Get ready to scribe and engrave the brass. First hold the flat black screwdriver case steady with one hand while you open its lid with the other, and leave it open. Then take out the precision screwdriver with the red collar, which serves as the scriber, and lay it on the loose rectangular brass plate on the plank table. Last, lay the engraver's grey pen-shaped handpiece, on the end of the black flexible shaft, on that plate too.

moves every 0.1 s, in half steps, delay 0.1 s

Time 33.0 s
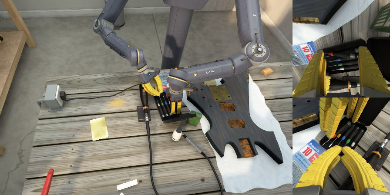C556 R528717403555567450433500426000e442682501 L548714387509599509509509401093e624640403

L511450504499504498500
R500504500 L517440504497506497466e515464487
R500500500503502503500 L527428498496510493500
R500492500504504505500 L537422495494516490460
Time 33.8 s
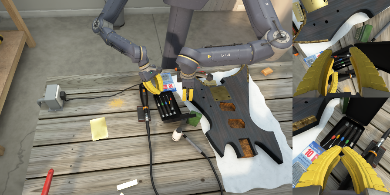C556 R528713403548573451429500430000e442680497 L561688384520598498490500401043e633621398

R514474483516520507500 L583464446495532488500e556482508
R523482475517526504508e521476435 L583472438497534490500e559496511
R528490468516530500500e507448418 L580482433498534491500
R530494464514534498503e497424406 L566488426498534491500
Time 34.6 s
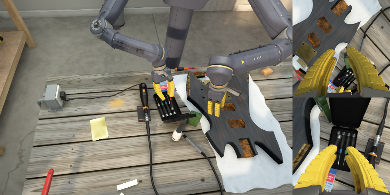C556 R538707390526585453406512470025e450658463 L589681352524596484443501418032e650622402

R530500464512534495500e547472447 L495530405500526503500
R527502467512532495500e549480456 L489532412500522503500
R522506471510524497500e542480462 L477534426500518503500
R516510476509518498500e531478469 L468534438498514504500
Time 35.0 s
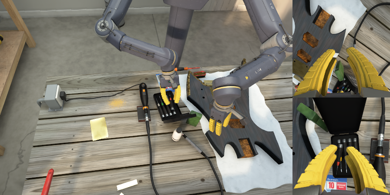C556 R544708383519588456402517492025e459653453 L587688334520596483430502429032e640629401

R509512479504510499500e520482478 L462536448498510504500
R504514486e512488487 L461534454500506503500
R499510490500502500500e504490492 L466530463500504503500
R500506494e502490493 L473522471498504501500
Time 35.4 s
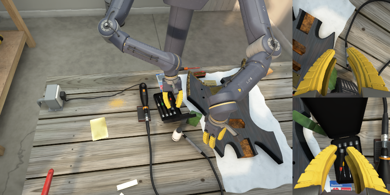C556 R545711379517589457402517498025e462650450 L581694324517597483426501432032e626631400

Re499492496 L483514480
L487508490
L493504495498500501500
hold
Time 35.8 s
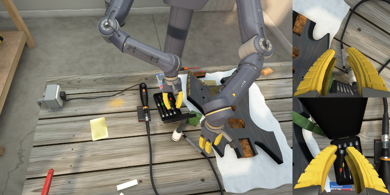C556 R546711379516589457402517498025e462649449 L578697321517597482425501433032e620631400

hold
hold
R500504500
R500506500e500490494
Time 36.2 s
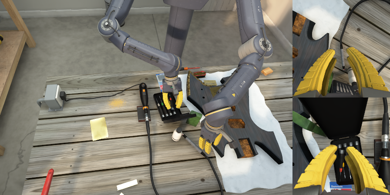C556 R546711379517589457402517498025e463649449 L578697321516597482425500433032e620631400

R498512501500498503500e501484492
R497514500498498504500e504486492
R498520501
R499520498500500503494
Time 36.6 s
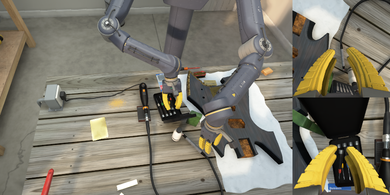C556 R545714379515589456401515497025e463647448 L578697321516597482426500433032e620631400

R499520498
R502518499501500502485
R500514497
R500508497
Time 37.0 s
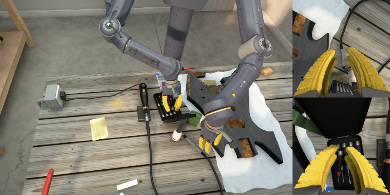C556 R545718379514589457401514497018e464648448 L578697321516597482425500433032e620631400

R499504498
hold
R500504500498500501494
R500504500498500501504
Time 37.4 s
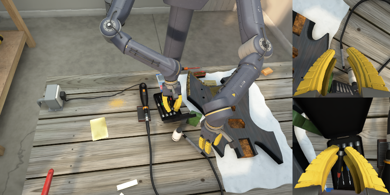C556 R545718378514589457401514497014e465648448 L578697321516597482425500433032e620631400

R498504501500500500500
R498506501500500500504 L500500500
R500504500
R499500498
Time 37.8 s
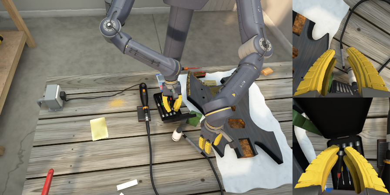C556 R545718378514589456401514497013e465648448 L578697321516597482426500433032e620631400

R499496498
R499488496
R498478494
R496466495
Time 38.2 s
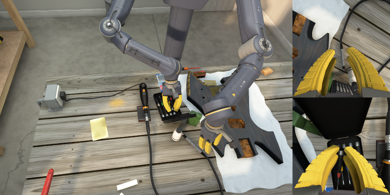C556 R545716378514589456401514497013e465648448 L578697321516597482426500433032e620631400

R493460498
R492456496
R493460498
R494466500
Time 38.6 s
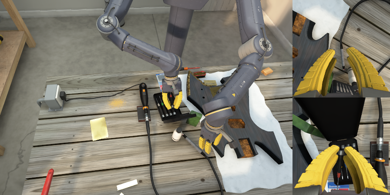C556 R544707377514589456401514497013e462642446 L578697321516597482425500433032e620631400

R494476500
R496486501
hold
hold
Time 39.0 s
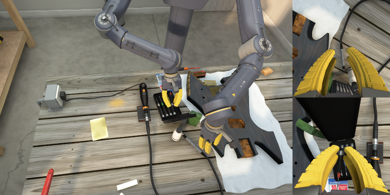C556 R543703377514589456401514497013e460640445 L578697321516597482425500433032e620631400

hold
R492496499502502499500
R481492503502504499500
R464486504500508497500
R453482506500512497500
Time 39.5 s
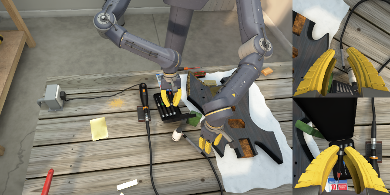C556 R540702378513589457401514499013e457639447 L578697321516597482425500433032e620631400

R436480502502518496500
R425484498503524495500
R416490487503530495500
R412494480502532496500
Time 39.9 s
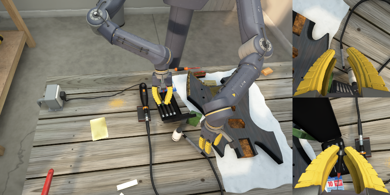C556 R528699378511589456402517511013e450637450 L578697321516597482426500433032e620631400

R410498471500536497500
R408502468500538497500e474480509
R409504467500538497500e475470505
R409502467500538497500e481478505
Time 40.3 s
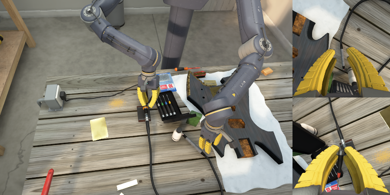C556 R510699372502589455409520535013e443636454 L578697321516597482425500433032e620631400

R409504467500538497500
R409508467500536497500e488490505
R411512465500534497500e492484499
R412516464499532498500e497490497
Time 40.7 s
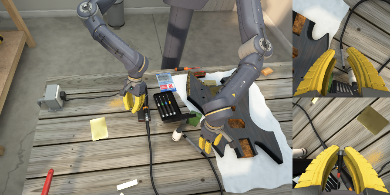C556 R491700365493590457422522559013e439633455 L578697321516597482425500433032e620631400

R415522464499532498500
R416526466500530500500
R416526466500530500500e514498488
R418526465499530498500e518494485
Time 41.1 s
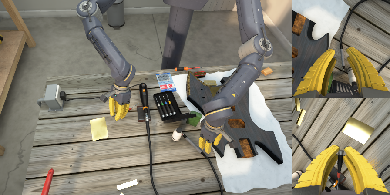C556 R472704357484590459438523575013e440632455 L578697321516597482425500433032e620631400

R417524463497528500500
R418526465500528500500
R425528467500526500500
R433528470498522501500
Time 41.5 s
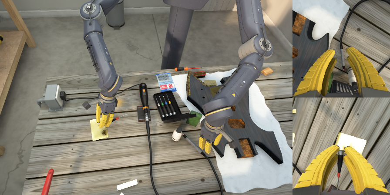C556 R453710348476590464458523587013e448634450 L578697321516597482425500433032e620631400

R444528474498514501500
R454528476498508501500
R468528480
R477526485
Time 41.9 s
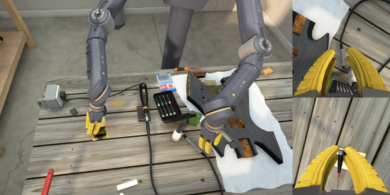C556 R442715344473590466466524591013e456636446 L578697321516597482425500433032e620631400

R485522489
R492520494
R497514497
R500508500
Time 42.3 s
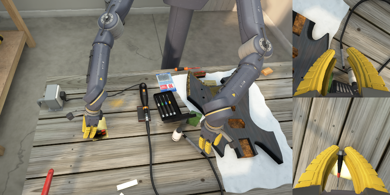C556 R438720341473590466466524591013e468638441 L578697321516597482426500433032e620631400

R500504500
hold
hold
hold
